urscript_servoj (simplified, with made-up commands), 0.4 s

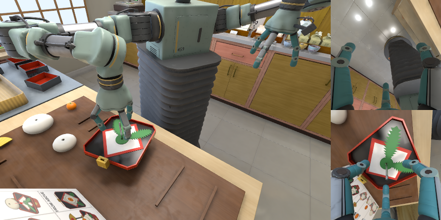R joints 100 86 -94 130 -124 114 119, 322 -409 145, 1 0 -100, 39 92 0, 83, tips 0 -49 147, 44 25 147, -42 25 147. L joints 114 32 -84 112 -107 123 -38, 402 115 311, 0 0 -100, 20 -98 0, 142, tips 0 82 147, 71 -41 147, -71 -41 147. Torso joints 331. Base. Camera 702 -480 515, -66 41 -63, 50 87 5
right: servoj([1.7428, 1.4959, -1.6480, 2.2689, -2.1718, 1.9954, 2.0843])
right: rq_move(106)
right: set_thumb([0.000, -0.049, 0.147])
right: set_index([0.044, 0.025, 0.147])
right: set_middle([-0.042, 0.025, 0.147])
left: servoj([1.9858, 0.5540, -1.4592, 1.9465, -1.8697, 2.1528, -0.6698])
left: rq_move(0)
left: set_thumb([0.000, 0.082, 0.147])
left: set_index([0.071, -0.041, 0.147])
left: set_middle([-0.071, -0.041, 0.147])
set_torso([0.331])
set_base([0.000, 0.000, 0.0000])

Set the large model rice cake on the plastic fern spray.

right: servoj([1.8572, 1.4676, -1.5523, 2.2312, -2.1691, 2.2390, 1.9536])
right: rq_move(0)
right: set_thumb([0.000, -0.080, 0.147])
right: set_index([0.071, 0.041, 0.146])
right: set_middle([-0.070, 0.041, 0.146])
set_base([0.000, 0.000, -0.0002])
